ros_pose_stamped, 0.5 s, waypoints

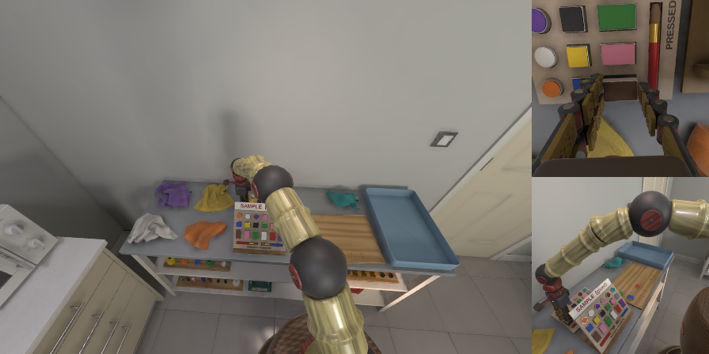R 772 139 854, 0 0 -100, -96 28 0, 41. Base. Camera 62 176 1742, 70 -16 -69, -22 -98 0
pose: {position: {x: 0.7724, y: 0.1394, z: 0.8544}, orientation: {x: 0.600, y: -0.800, z: -0.001, w: 0.001}}
gripper: {position: 0.0411}
base: {forward: 0.0000, left: 0.0000, turn_left: 0.000}

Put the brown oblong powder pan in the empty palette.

pose: {position: {x: 0.7719, y: 0.1396, z: 0.8368}, orientation: {x: 0.600, y: -0.800, z: -0.001, w: 0.001}}
gripper: {position: 0.0354}
